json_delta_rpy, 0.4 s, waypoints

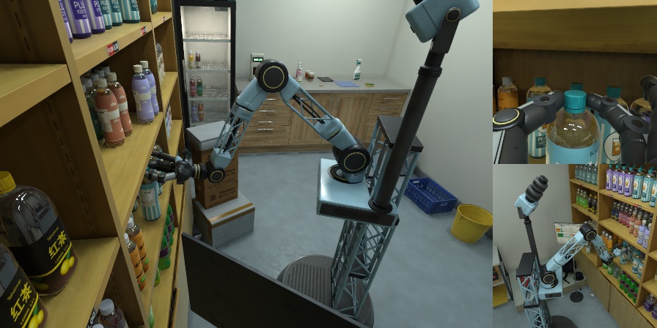R 854 351 1235, 81 55 21, 56 -83 0, 23, tips 0 -24 175, 30 94 176, 0 22 178, -30 95 176. Base. Camera 274 1145 1832, 19 -83 -52, -97 -24 3

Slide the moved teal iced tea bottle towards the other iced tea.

{"arm": {"position": {"x": -8.8, "y": -15.9, "z": 2.0}, "rotation": {"roll": 0.2, "pitch": 0.0, "yaw": -9.4}, "grip": 0.06, "thumb": {"thumb_x": 0.0, "thumb_y": 23.5, "thumb_z": -10.0}, "index": {"index_x": 0.0, "index_y": -0.1, "index_z": 0.0}, "middle": {"middle_x": 0.0, "middle_y": -38.1, "middle_z": -19.1}, "ring": {"ring_x": 0.0, "ring_y": -0.2, "ring_z": 0.1}}}
